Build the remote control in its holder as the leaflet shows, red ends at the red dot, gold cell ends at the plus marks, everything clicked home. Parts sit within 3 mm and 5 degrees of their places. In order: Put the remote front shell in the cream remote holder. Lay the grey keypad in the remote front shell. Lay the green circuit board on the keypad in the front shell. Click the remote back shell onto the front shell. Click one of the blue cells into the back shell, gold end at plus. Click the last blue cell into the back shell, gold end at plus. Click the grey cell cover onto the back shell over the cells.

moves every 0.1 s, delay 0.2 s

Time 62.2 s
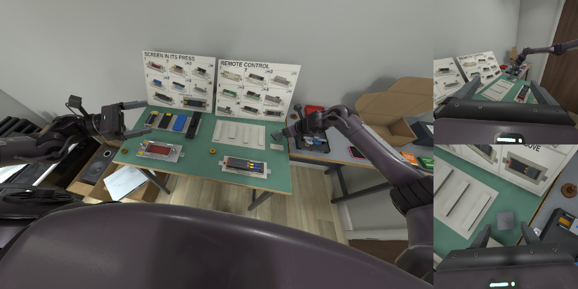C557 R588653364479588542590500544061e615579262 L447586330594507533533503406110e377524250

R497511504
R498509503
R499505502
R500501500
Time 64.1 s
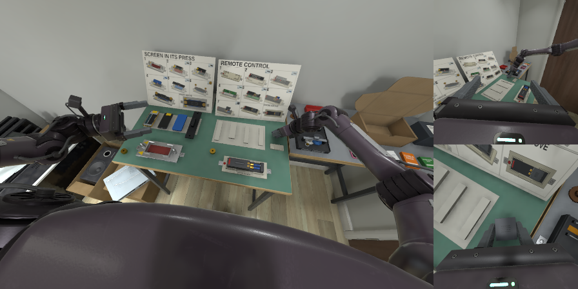C557 R585655367479588542589500545045e612580266 L447586330594507533533503406110e377524249

R466489457497476497500
R461496450497473497500e506501490
R460497449497473497500
R460498448497473497500
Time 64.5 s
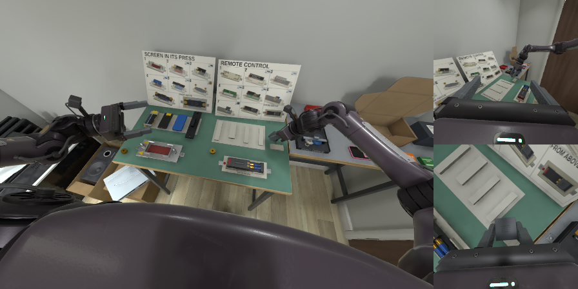C557 R573646352472590533573498568045e618576261 L447586330594507533533503406110e377524250

R461497448497473497500
R463497450497474497500
R466498455497476498500e497497507
R476502469497482499500e498494509
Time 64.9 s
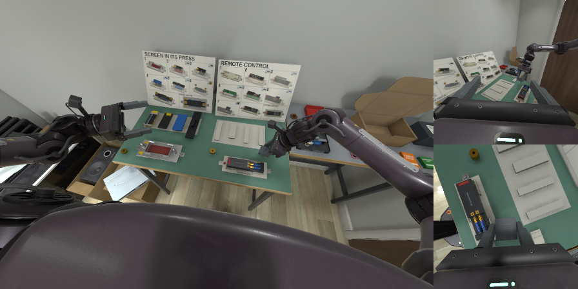C557 R558645333467592519545497589045e620576257 L447586330594507533533503406110e377524250

R487505482498490499500
R494511491499496499500
R498514495
R500509497
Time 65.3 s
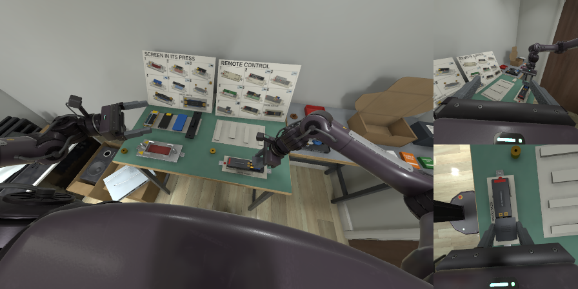C557 R547647318467594506519500598045e620575259 L447586331594507533533503406110e378524250

R501502499501500501500
R501500499
hold
hold
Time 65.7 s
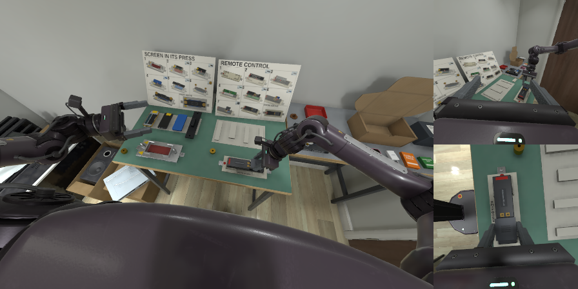C557 R546650318466594507518500598045e619576259 L447586330594507533533503406110e378524250

R501502499500500499500
R501505499
R501505499
R500503499
R499501499
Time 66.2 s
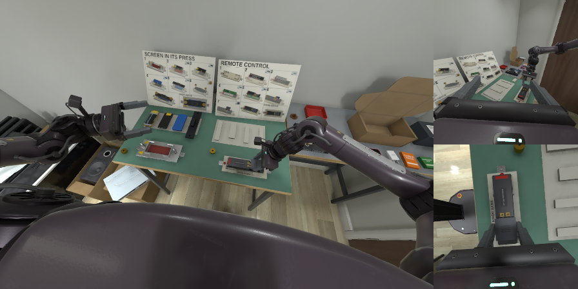C557 R546651318467594507518500598045e619577259 L447586330594507533533503406110e378524250

R499501499500500502500
R499501499500500505500
R501501499501500507500
R501503498502500508500
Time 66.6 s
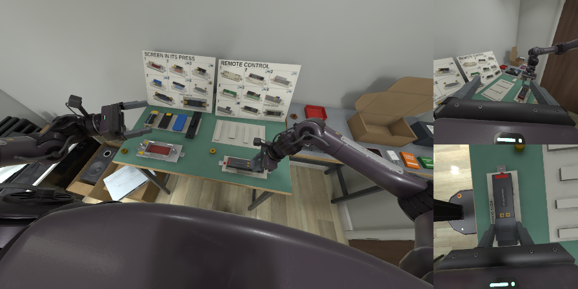C557 R546653318466594506518500598045e618577259 L447586330594507533533503406110e378524250

R501504498502500508500
R502505499501500505500
R502505499
R501506499
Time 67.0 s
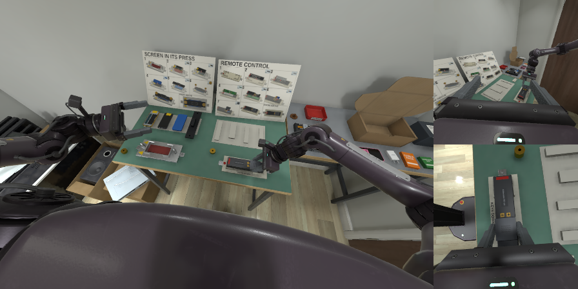C557 R546654317456589508518500598045e621578254 L447586330594507533533503406110e378524250

R501506499
R502509498
R502511498
R502511498
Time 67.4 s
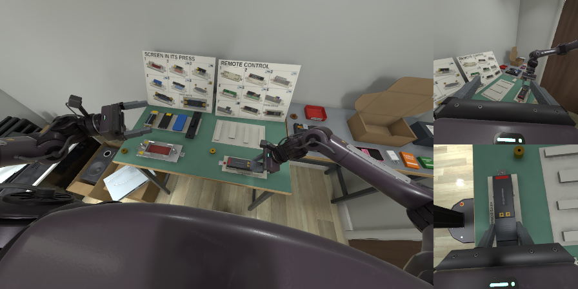C557 R546655318454588508518500598045e621579254 L447586331594507533533503406110e378525250

hold
hold
R502508498
R502505498
R501502498
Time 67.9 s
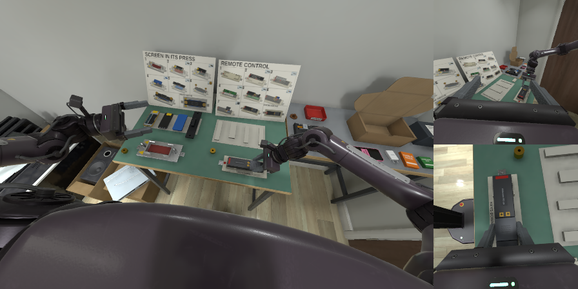C557 R547656319453588509518500598045e621579254 L447586331594507533533503406110e378525251

R501500498500500499512
R501499498
hold
hold
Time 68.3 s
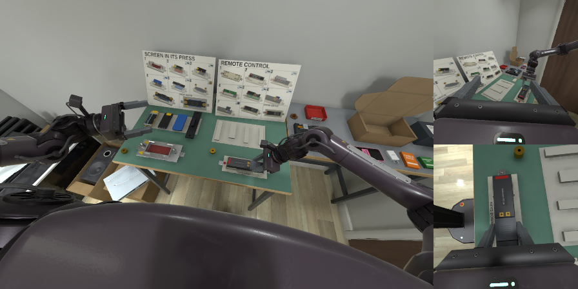C557 R546655318453588508518500598045e621579253 L447586331594507533533503406110e378525250

R500498498
R501489499
R504477499
R515466496
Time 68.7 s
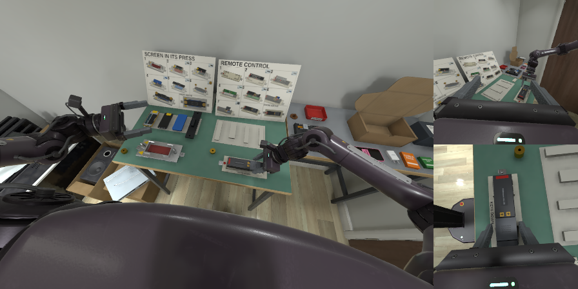C557 R546655317454588508518500598057e621578253 L447585330594507533533503406110e378524250

R527459494
R537460492
R540465491
R533474492
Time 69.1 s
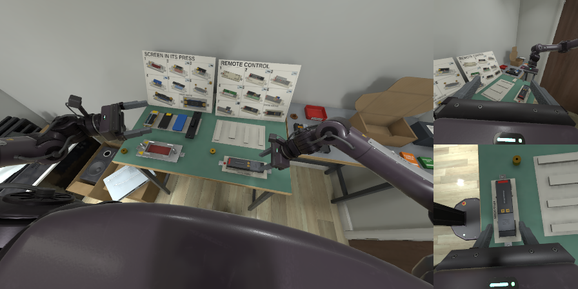C557 R553641316454588509518500598057e626572249 L447586330594507533533503406110e378524249

R522484495
R510492498
R503497499
hold
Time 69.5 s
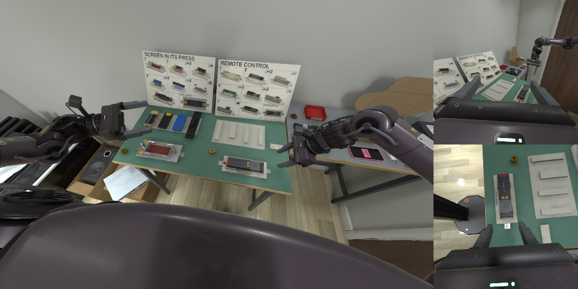C557 R566630314454588509518500598057e630564242 L447585331594507533533503406110e377524250

hold
hold
hold
hold
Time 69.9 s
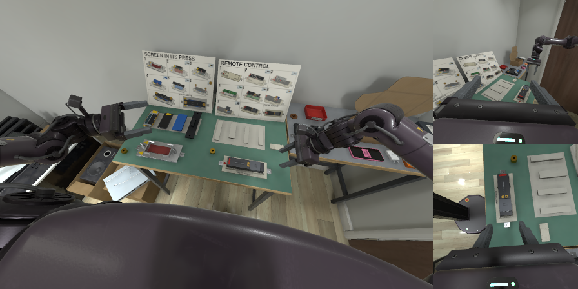C557 R567629314454588508518500598057e631564241 L447586331594507533533503406110e377524250

hold
hold
hold
hold
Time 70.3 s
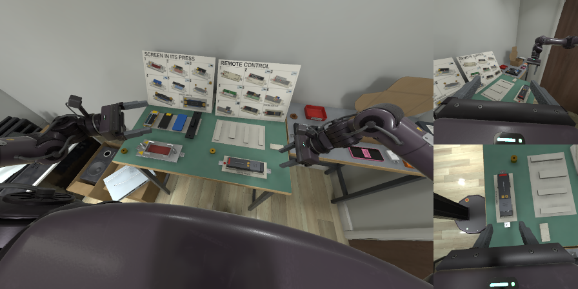C557 R567629314454588508518500598057e630564241 L447586331594507533533503406110e377524250

hold
hold
hold
hold
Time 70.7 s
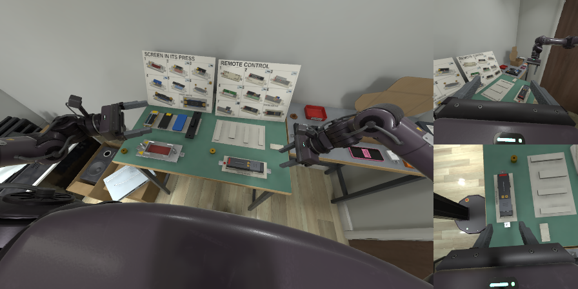C557 R567629314454588508518500598057e630564241 L447586331594507533533503406110e377524250

done
